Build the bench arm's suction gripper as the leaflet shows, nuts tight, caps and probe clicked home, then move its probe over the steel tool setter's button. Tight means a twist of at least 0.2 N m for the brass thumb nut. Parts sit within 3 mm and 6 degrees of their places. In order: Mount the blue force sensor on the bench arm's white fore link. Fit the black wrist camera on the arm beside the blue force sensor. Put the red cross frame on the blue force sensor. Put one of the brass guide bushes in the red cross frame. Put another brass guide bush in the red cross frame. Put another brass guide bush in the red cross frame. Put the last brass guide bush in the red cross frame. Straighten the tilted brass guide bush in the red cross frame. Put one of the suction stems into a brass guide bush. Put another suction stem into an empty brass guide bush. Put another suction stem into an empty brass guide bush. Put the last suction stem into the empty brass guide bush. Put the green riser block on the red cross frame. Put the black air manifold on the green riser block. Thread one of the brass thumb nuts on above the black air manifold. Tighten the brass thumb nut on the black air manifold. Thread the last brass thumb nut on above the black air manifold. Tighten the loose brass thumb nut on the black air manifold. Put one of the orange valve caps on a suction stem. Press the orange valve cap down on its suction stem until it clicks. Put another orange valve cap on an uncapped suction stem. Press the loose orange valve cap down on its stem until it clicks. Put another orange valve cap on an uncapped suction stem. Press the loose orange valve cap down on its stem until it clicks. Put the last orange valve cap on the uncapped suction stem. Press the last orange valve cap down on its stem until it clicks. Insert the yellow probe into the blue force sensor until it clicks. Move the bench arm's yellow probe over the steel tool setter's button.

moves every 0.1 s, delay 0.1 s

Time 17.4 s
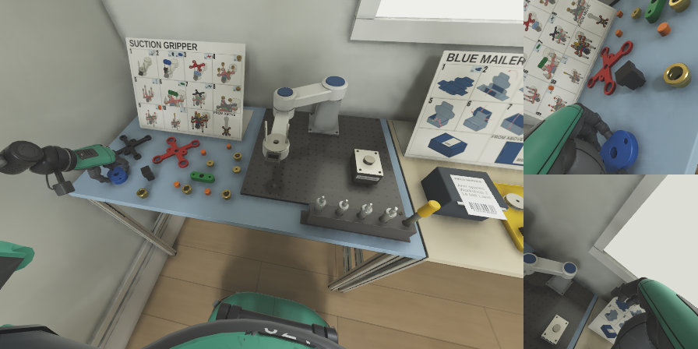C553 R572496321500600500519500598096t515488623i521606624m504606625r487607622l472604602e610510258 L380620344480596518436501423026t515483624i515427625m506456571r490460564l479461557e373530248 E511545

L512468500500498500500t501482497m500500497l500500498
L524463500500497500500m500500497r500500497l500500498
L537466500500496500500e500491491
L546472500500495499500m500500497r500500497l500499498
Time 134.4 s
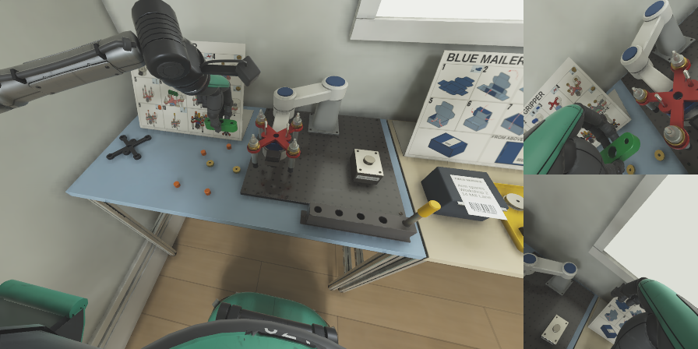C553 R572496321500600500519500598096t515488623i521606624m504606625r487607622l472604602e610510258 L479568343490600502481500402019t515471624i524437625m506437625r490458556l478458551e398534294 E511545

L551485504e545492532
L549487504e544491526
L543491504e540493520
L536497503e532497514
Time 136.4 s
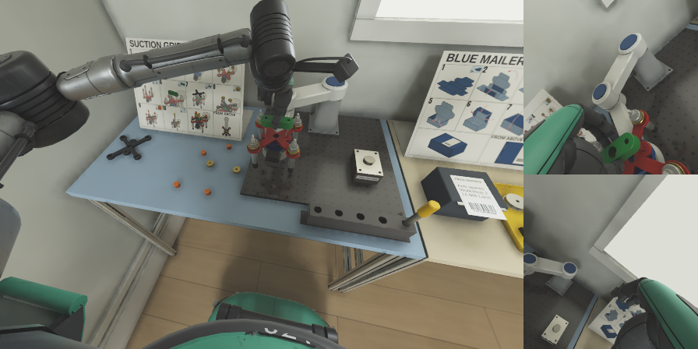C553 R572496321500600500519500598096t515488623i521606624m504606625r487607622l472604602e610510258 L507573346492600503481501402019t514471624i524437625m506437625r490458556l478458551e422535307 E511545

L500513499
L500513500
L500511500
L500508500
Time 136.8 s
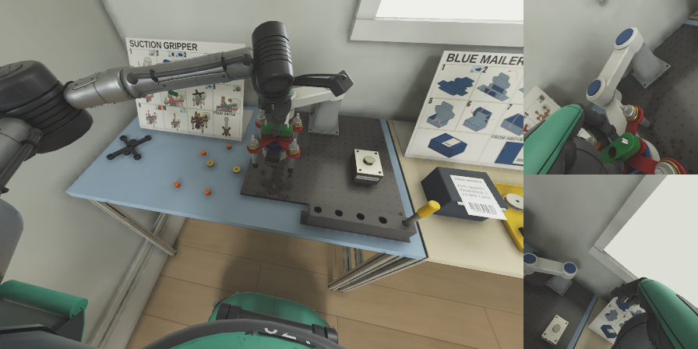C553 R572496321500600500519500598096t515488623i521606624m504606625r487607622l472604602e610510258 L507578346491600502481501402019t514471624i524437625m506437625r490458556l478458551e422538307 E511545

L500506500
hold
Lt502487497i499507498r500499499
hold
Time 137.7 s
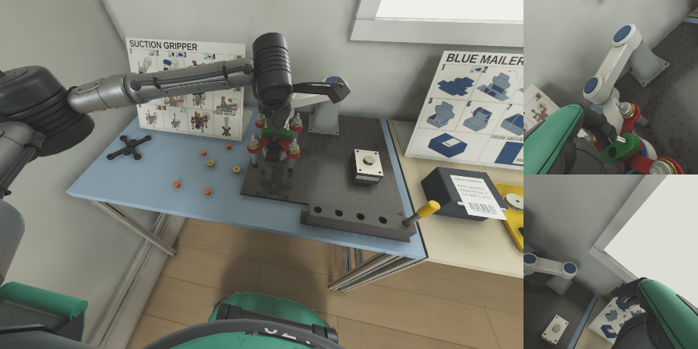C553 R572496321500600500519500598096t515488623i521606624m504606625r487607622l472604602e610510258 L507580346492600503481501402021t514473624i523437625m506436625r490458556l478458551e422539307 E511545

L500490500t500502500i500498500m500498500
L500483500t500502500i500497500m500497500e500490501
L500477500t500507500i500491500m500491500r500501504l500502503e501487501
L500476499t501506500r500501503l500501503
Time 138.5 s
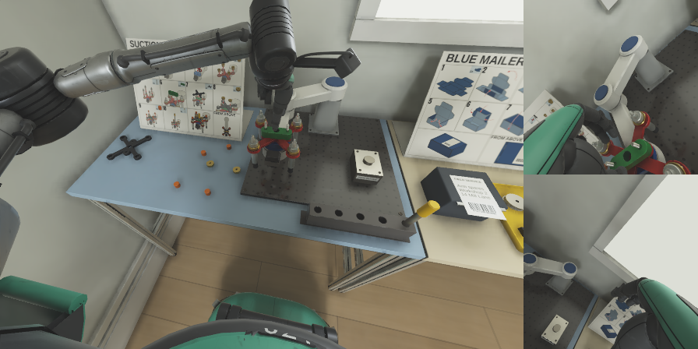C553 R572496321500600500519500598096t515488623i521606624m504606625r487607622l472604602e610510258 L507570345492600503481501402039t515480624i524426625m506426625r490460563l478460557e422534308 E511545

Lr500500502
L500499500t500503501i500495501m500504498
Lt500513502i497485502m499517487
Lt500523500i495476500m499529467r500500501l501501501
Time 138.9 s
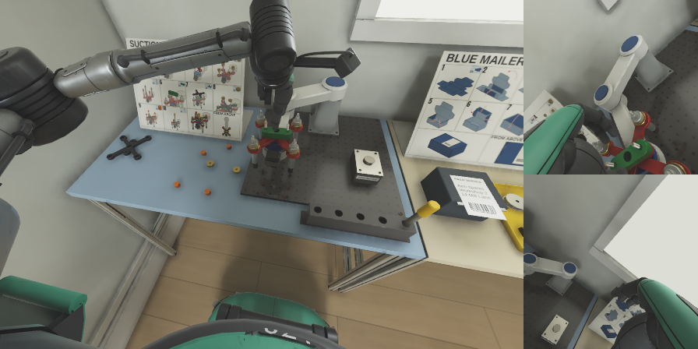C553 R572496321500600500519500598096t515488623i521606624m504606625r487607622l472604602e610510258 L507570346492600503481501402044t515485626i523420627m506433622r490460565l478460558e422534308 E511545

Lt500526498i493475497m500524458
Lt500520497i494483496m501512465r500500501
Lm501502485
Lm501501494
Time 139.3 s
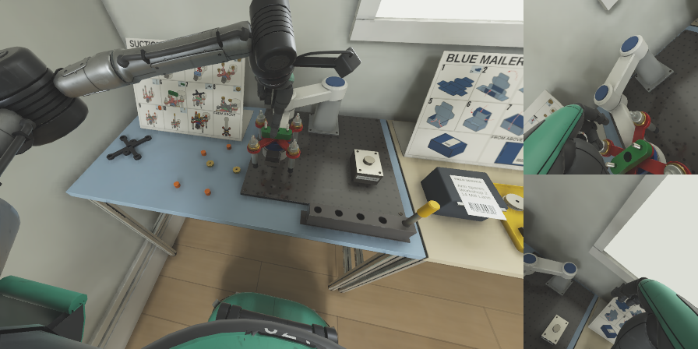C553 R572496321500600500519500598096t515488623i521606624m504606625r487607622l472604602e610510258 L507570346492600503481501402070t515511623i516395624m506456578r490460566l479461559e422534308 E511545

Lm500500497
hold
L498496500500499500500t500492501i500511502
L492486502500497500500t500486501i500516501
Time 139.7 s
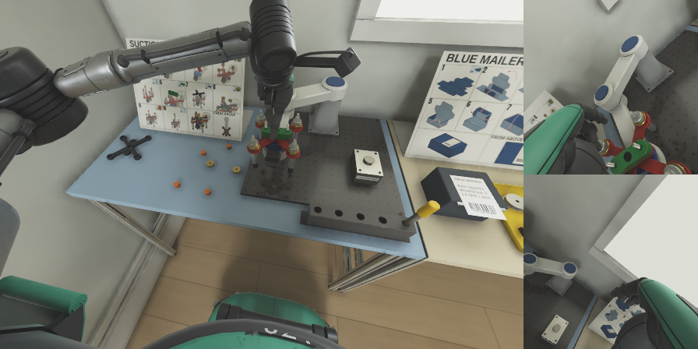C553 R572496321500600500519500598096t515488623i521606624m504606625r487607622l472604602e610510258 L507569346492600502482501402069t515511623i515397624m506456575r490460566l479461559e422534307 E511545

L482480504500493499500t500485500i500517496
L466490508501487499500t500488494i500513488
L453504511501483499500t500488488i501512484
L448514512501481499500t501489484i501510488e468504485
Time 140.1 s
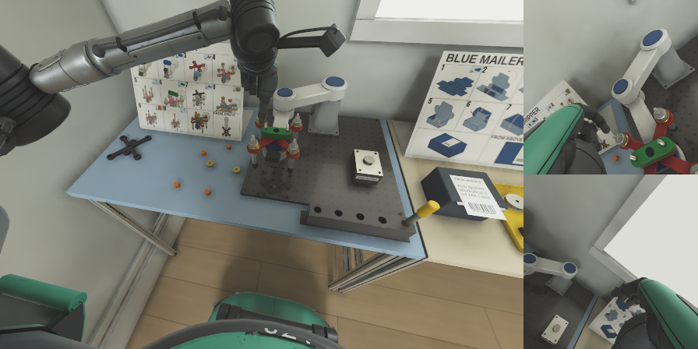C553 R572496321500600500519500598096t515488623i521606624m504606625r487607622l472604602e610510258 L494566349493600502498502400039t515492619i516419614m506456575r490460566l479461559e414533305 E511545

L448519512501480499500t501490488i501505494e470504484
L449520512501480499500i500503498
L449521512501480499500i500503500
L448521512501480500500t500497499i500501500
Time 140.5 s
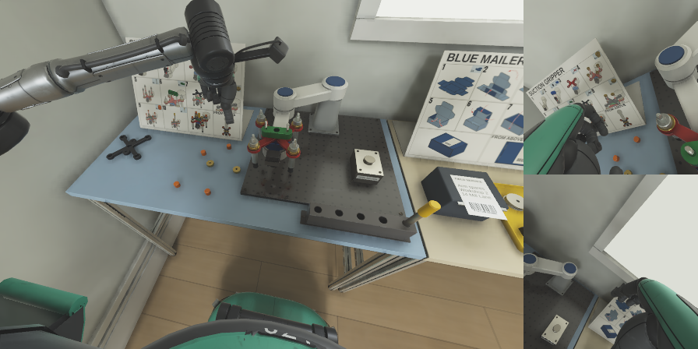C553 R572496321500600500519500598096t515488623i521606624m504606625r487607622l472604602e610510258 L472574354494600502527503404026t516482607i516425608m506456575r490460566l479461559e402535297 E511545

L448521512501481500500t500497499i500502499m500500499
L449520512501481499500i500501500
L449520512501480499500i500503499e483502484
L448520512501480499500t501496499i501505499m500500497r500500497l500499498e486500486
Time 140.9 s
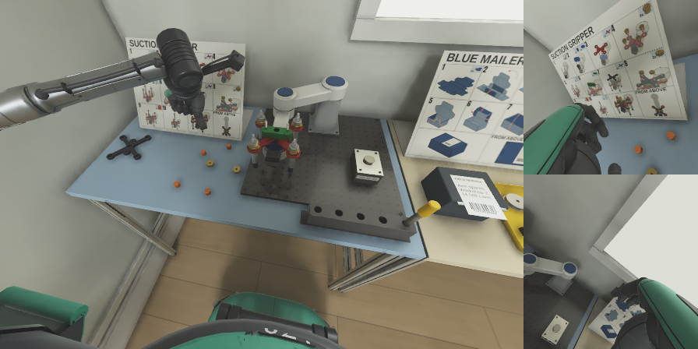C553 R572496321500600500519500598096t515488623i521606624m504606625r487607622l472604602e610510258 L450583359496600502554504416022t516479606i517428607m506456574r490460566l479461559e394538290 E511545

L449520512501481499500t500501500i500499500m500500501r500500501l500500501
L449521512500481499500t500501501m500500501r500500501l500500501
L448521512500480500500
L448521512501480500500
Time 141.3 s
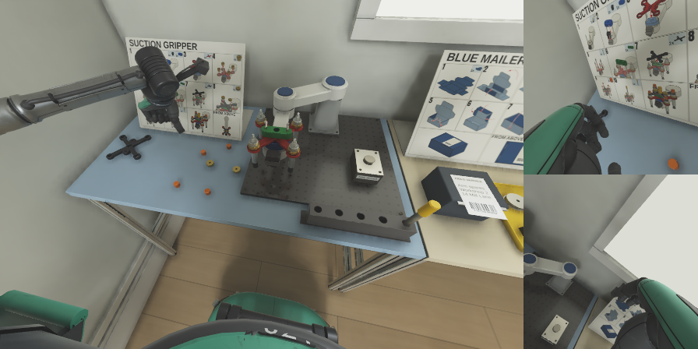C553 R572496321500600500519500598096t515488623i521606624m504606625r487607622l472604602e610510258 L428592364497600501575503434023t516479607i517427607m506456574r490460566l479461560e390539285 E511545

L449520512501480499500
L449520512501481499500
L449520512500481499500e502503502
L449520512500480500500e504501504
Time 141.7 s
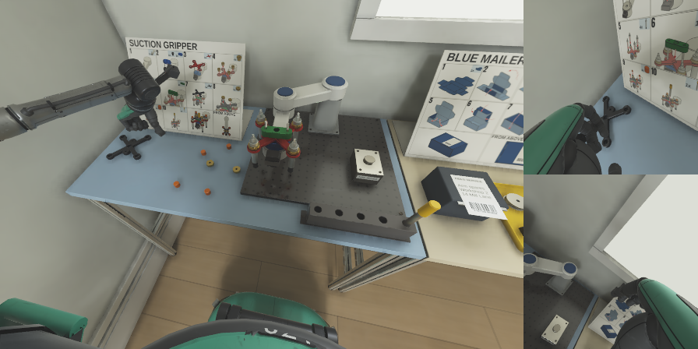C553 R572496321500600500519500598096t515488623i521606624m504606625r487607622l472604602e610510258 L406601369498600500591501458023t516480607i517427607m506456574r490460566l479461560e389541284 E511545

L450520512501480500500
L451521512501481500500
L453520512501482499500
L460520510500485499500
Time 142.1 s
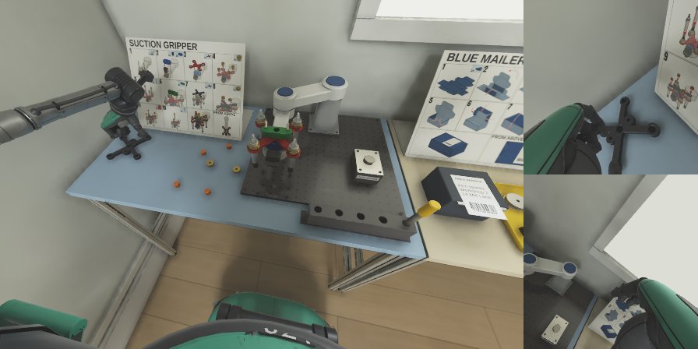C553 R572496321500600500519500598096t515488623i521606624m504606625r487607622l472604602e610510258 L385609374500600500599500486023t516480607i517427607m506456574r490460566l479461560e393544288 E511545

L470520507500489500500
L482520504501493501500
L492517503501497501500
L498509501
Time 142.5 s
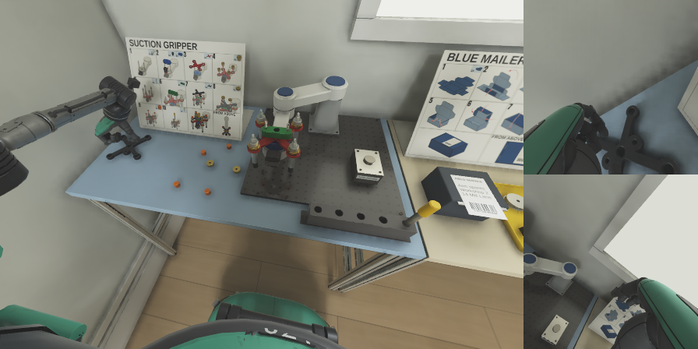C553 R572496321500600500519500598096t515488623i521606624m504606625r487607622l472604602e610510258 L376618376500600500600500497023t516480607i517427607m506456574r490460566l479461560e399548292 E511545

hold
hold
L501500500
L501502500
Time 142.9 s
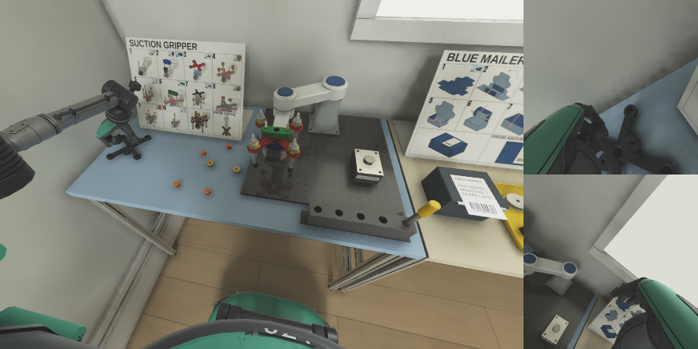C553 R572496321500600500519500598096t515488623i521606624m504606625r487607622l472604602e610510258 L376618376500600500600500497023t516480607i517427607m506456574r490460566l479461560e399548292 E511545

L501506500500499500500
L500510499
L500512499
L500511500
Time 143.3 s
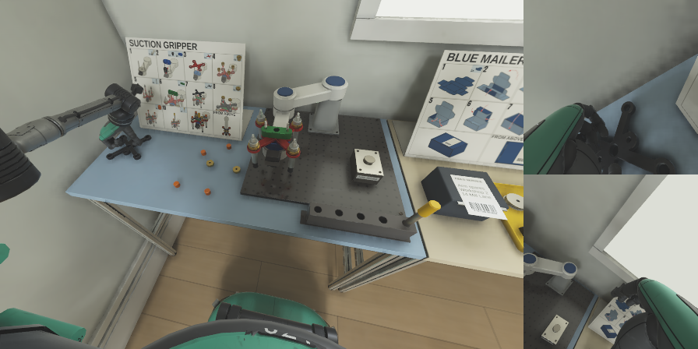C553 R572496321500600500519500598096t515488623i521606624m504606625r487607622l472604602e610510258 L376622376500600500600500498023t516480607i517427607m506456574r490460566l479461560e400550293 E511545

L501507500
L501504500
hold
hold
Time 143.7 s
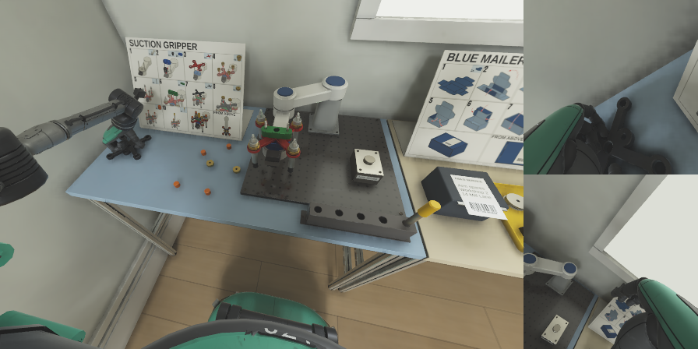C553 R572496321500600500519500598096t515488623i521606624m504606625r487607622l472604602e610510258 L376624376500600500600500498023t516480607i517427607m506456574r490460566l479461560e401551293 E511545

hold
L499501500t501496499i500504500
L499502500t501495499
Lt501495500i501505501
L501501500i500504500
Li500504501
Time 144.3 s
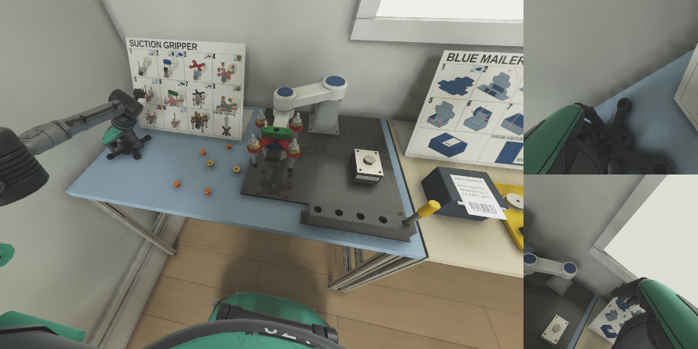C553 R572496321500600500519500598096t515488623i521606624m504606625r487607622l472604602e610510259 L376625376500600501600501498016t517475606i517431607m506456574r490460566l479461560e401551293 E511545

Lt500499500i500505500
Lt500498500i500502500
Lt500499500i500500501
Lt500498499i500502499m500500499r500500499l500500499
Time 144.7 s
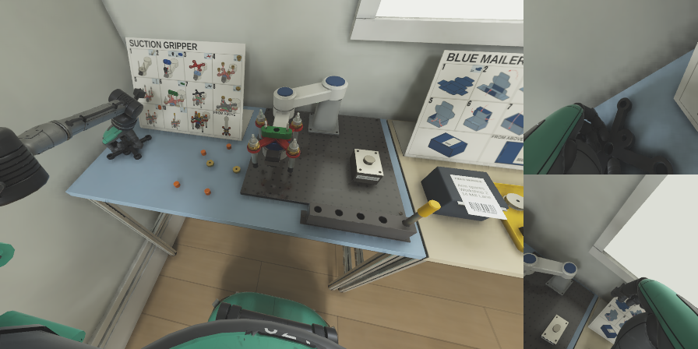C553 R572496321500600500519500598096t515488623i521606624m504606625r487607622l472604602e610510259 L376624376500600501600500498013t517474607i517434607m506456574r490460566l479461560e401551293 E511545

Lt501496498i501505498m500500497r500500497l500500497
L500499500t500494497i501508497l501500497
L501490500t501494498m500500497r500500497
L501478499t500493498i501508498m500500497r500500497l501499497
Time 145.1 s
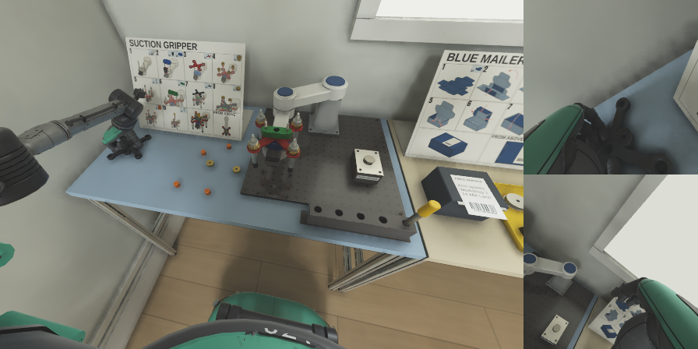C553 R572496321500600500519500598096t515488623i521606624m504606625r487607622l472604602e610510258 L376624376500600500600500498012t517473606i517434607m506456571r490460564l479461557e401551293 E511545

L504464498500501500500i501508497m500500497e487482494
L509453498500504500500m500500497r500500497
L518450496500507500500t501492497m500500497r500500497l500500498
L528453493500511500500
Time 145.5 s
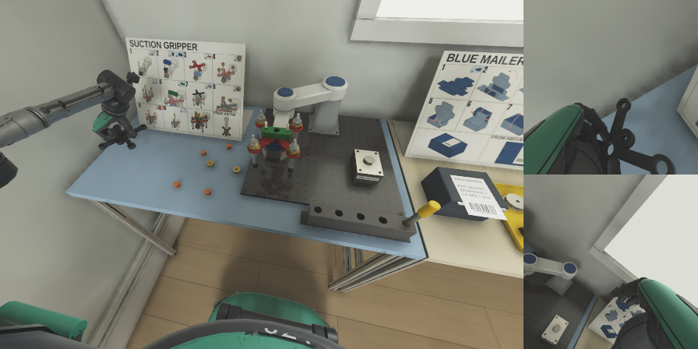C553 R572496321500600500519500598096t515488623i521606624m504606625r487607622l472604602e610510258 L380606375499600501600501493012t517473607i517435608m506456567r490460560l479460554e394543289 E511545

L537459491499514500500m500500497r500499497l500500498
L543464489499516500500
L547470488499518499500
L550475488500520499500m500499498r499499499l500499499
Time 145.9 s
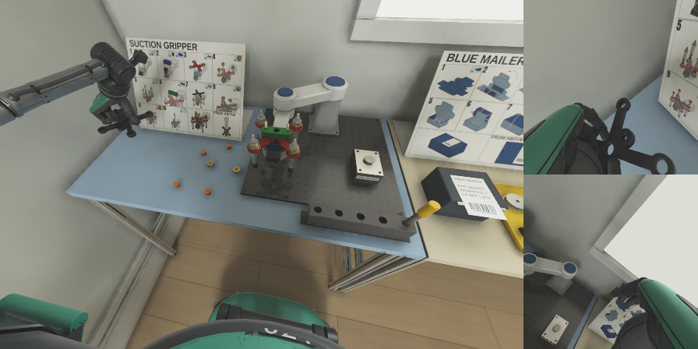C553 R572496321500600500519500598096t515488623i521606624m504606625r487607622l472604602e610510258 L397591371499600501595501470012t517473607i517435608m506456564r490459557l479460552e389539284 E511545

L553481488500520500500e497493497
L554485487499521500500e500494501
L555486487499521499500r500498499l500499499e501496502
L555488486499521499500e503498504
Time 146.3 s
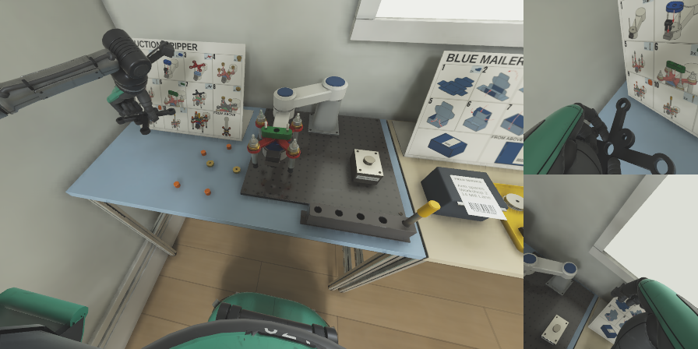C553 R572496321500600500519500598096t515488623i521606624m504606625r487607622l472604602e610510258 L420584366499600501582501443013t517473607i517435608m506455563r490458556l478459551e388537283 E511545

L555488487500521499500
L554488487500521500500
L554488487499521500500
L554488487499521500500
